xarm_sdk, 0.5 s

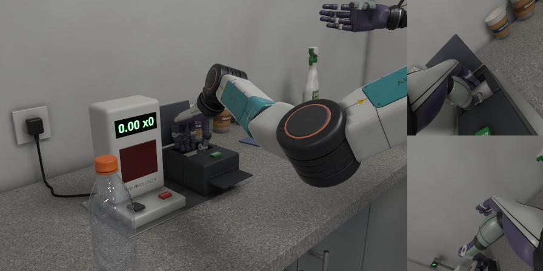R 534 -159 1323, 39 91 15, 92 -38 -7, 93, tips 15 -10 122, 21 103 119, 4 105 123, -13 105 119, -28 101 98. L 671 255 990, 9 0 -100, -100 0 -9, 17, tips 15 -32 121, 21 -65 123, 4 -64 123, -12 -66 119, -28 -68 108. Camera -5 857 1317, 69 -65 -31, -69 -73 -2
right.set_servo_cartesian([534.1, -159.1, 1323.3, -24.9, -80.8, -88.0])
right.set_gripper_position(850)
right.move_thumb(14.8, -9.7, 122.0)
right.move_index(21.3, 103.4, 119.1)
right.move_middle(3.9, 105.1, 122.9)
right.move_ring(-12.6, 105.4, 119.5)
right.move_little(-28.4, 101.5, 98.4)
left.set_servo_cartesian([670.8, 255.3, 990.2, -174.9, 0.0, -90.2])
left.set_gripper_position(158)
left.move_thumb(15.4, -32.2, 121.3)
left.move_index(21.3, -64.8, 122.9)
left.move_middle(4.1, -64.2, 122.9)
left.move_ring(-12.2, -65.9, 119.4)
left.move_little(-27.8, -67.5, 107.7)

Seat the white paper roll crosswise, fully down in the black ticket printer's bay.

right.set_servo_cartesian([535.0, -158.8, 1322.8, -25.0, -80.8, -87.9])
left.set_servo_cartesian([671.0, 257.8, 1006.8, -173.0, -0.2, -90.2])
left.set_gripper_position(193)
left.move_thumb(14.3, -28.6, 122.5)
left.move_index(21.3, -64.3, 122.9)
left.move_middle(4.1, -64.7, 122.9)
left.move_ring(-12.3, -65.9, 119.4)
left.move_little(-27.7, -67.9, 107.7)
